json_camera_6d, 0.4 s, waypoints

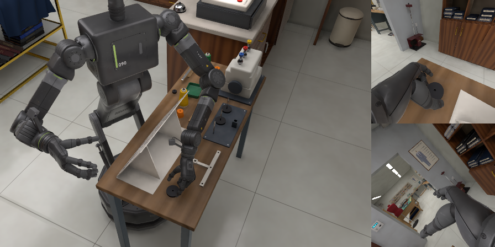R -267 86 962, 99 -2 16, 14 66 -74, 96, tips 15 -12 123, 21 106 124, 4 106 125, -13 107 122, -28 104 102. L -51 271 1413, -55 73 40, -42 -65 63, 49, tips 15 -3 125, 15 -91 125, 6 -44 74, -10 -40 66, -22 -39 59. Base. Camera 1240, 3 -70 -71
{"right": {"position": [-0.267, 0.086, 0.962], "rotation": [0.091, -0.748, -0.657, 0.138, 0.663, -0.735], "gripper": 0.096, "thumb": [0.015, -0.012, 0.123], "index": [0.021, 0.106, 0.124], "middle": [0.004, 0.106, 0.125], "ring": [-0.013, 0.107, 0.122], "little": [-0.028, 0.104, 0.102]}, "left": {"position": [-0.051, 0.271, 1.413], "rotation": [-0.725, -0.181, -0.665, -0.415, -0.655, 0.631], "gripper": 0.049, "thumb": [0.015, -0.003, 0.125], "index": [0.015, -0.091, 0.125], "middle": [0.006, -0.044, 0.074], "ring": [-0.010, -0.040, 0.066], "little": [-0.022, -0.039, 0.059]}, "base": [0.000, 0.000, 0.000]}

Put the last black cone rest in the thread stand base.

{"right": {"position": [-0.267, 0.085, 0.963], "rotation": [0.091, -0.749, -0.656, 0.139, 0.662, -0.736], "gripper": 0.096, "thumb": [0.015, -0.012, 0.123], "index": [0.021, 0.106, 0.124], "middle": [0.004, 0.106, 0.125], "ring": [-0.013, 0.107, 0.122], "little": [-0.028, 0.104, 0.102]}, "left": {"position": [-0.052, 0.291, 1.432], "rotation": [-0.725, -0.181, -0.665, -0.416, -0.654, 0.632], "gripper": 0.050, "thumb": [0.015, -0.003, 0.124], "index": [0.015, -0.091, 0.125], "middle": [0.006, -0.044, 0.074], "ring": [-0.010, -0.040, 0.065], "little": [-0.022, -0.039, 0.059]}, "base": [0.000, 0.000, 0.000]}
